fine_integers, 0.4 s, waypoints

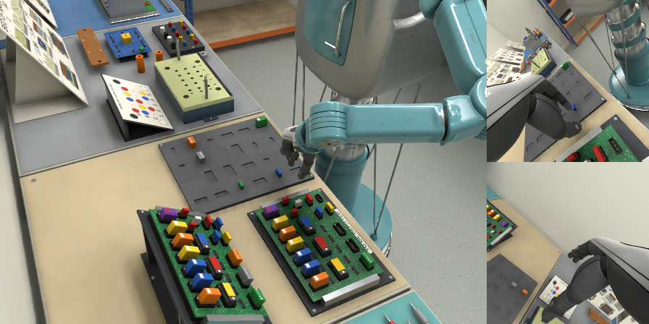R 467 70 393, 0 0 -100, 100 0 0, 96, tips 15 -12 123, 21 106 124, 4 106 125. L 365 293 67, 0 0 -100, -1 100 0, 16, tips 15 -26 124, 15 -69 125, 7 -44 74. Base. Camera 806 944 780, -32 -67 -67, -91 42 1
46693,6953,39321,22218,22203,-8,9600,1501,-1202,12307,2122,10563,12425,404,10632,12533,36543,29260,6681,79,-31399,17,1574,1484,-2557,12412,1507,-6893,12513,651,-4370,7417,0,0,0

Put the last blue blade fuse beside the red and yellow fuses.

46723,6956,39305,22222,22211,-5,9600,1500,-1198,12309,2123,10560,12426,403,10630,12534,37635,23928,4470,91,-31413,67,1570,1499,-2569,12412,1451,-6866,12497,646,-4372,7430,14,11,-1
